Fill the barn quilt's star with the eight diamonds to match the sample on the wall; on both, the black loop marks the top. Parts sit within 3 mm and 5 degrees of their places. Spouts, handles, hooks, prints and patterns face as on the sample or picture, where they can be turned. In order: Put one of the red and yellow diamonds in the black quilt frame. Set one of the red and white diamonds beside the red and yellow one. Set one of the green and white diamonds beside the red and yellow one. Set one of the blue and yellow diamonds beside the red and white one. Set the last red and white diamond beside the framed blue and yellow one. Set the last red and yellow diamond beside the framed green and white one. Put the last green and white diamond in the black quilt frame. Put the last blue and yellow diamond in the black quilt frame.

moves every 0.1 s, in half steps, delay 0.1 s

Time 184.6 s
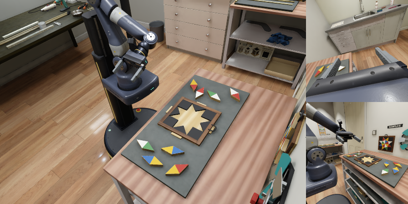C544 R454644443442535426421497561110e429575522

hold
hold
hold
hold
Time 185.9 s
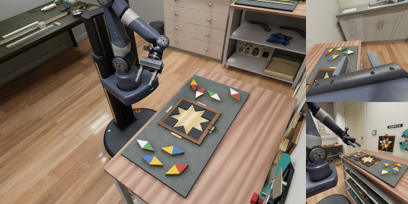C544 R480657442460544420409490539057e445573511

R613558533518470493500
R610556540518472493500
R608556546515472494500
R603556555516470492500
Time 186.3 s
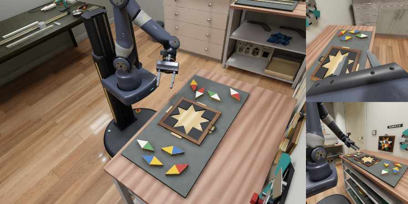C544 R502668448478553419403489520057e461575508

R601558566518470493500
R593558573518472493500
R590558580518472493500
R581556586518474493500
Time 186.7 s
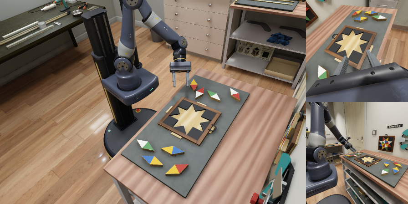C544 R526682463499564424400493495057e474578510

R574554588518474493500
R560546580516478495500
R544538568514482498500
R526524545510488497500
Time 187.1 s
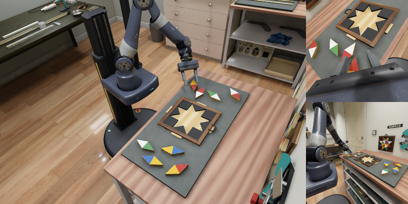C544 R542693481514573433403498477057e484582515

R512512521
R504502508
hold
hold
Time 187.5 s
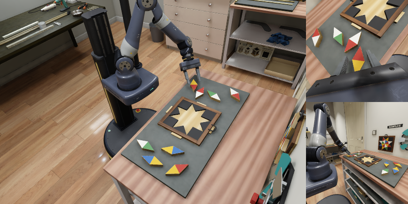C544 R546697488519575437404500472057e487584517

R497498498500498500500
hold
hold
hold
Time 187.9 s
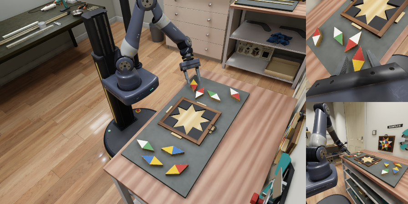C544 R546697488519575437404500471057e487584517

hold
hold
hold
R497498498
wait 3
R500506500
R502512501
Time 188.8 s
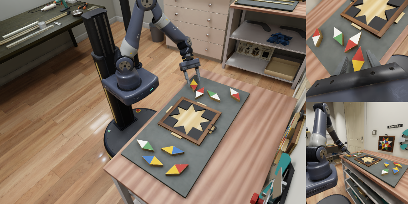C544 R546697488519575437404500471057e486583517

R502518501501498498500
R502522501
R500524500
R500520500498500499500
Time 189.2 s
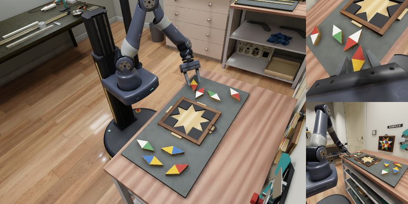C544 R546701488520575437405500470057e490585518

R498514499
R498506499500500500474
hold
R498500499
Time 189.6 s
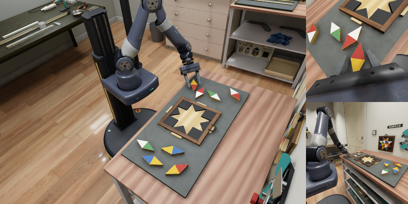C544 R547704488520575437405500470056e493587518

hold
hold
hold
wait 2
R498492499498500499500
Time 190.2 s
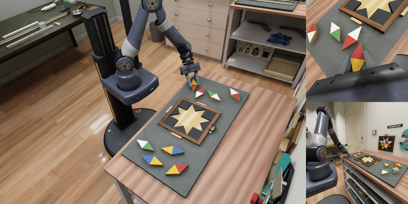C544 R547704488520575437405500470040e493587518

R497484498500500497500
R497472498500500493500
R496462495502500491500
R492458481502506491500
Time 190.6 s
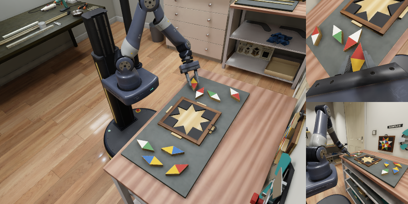C544 R546700488523574437405504470040e490585518

R483460462500514493500
R471470433498526496500
R460478407497536500500
R455488391499542504500
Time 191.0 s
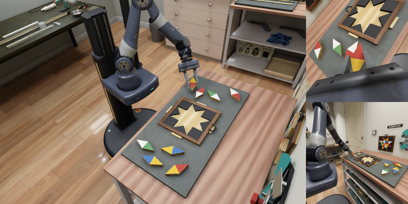C544 R542692477517573434402508484040e482581514

R451494386499546504500
R449498382500548503500
R449500382500548503500
R450504380502548504500
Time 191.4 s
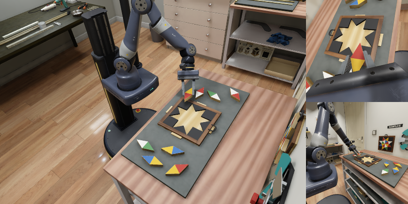C544 R533691455495574433401505513040e484582504

R451508383502548504500
R453514387502546501500
R457518395502542501500
R467520420502530501500
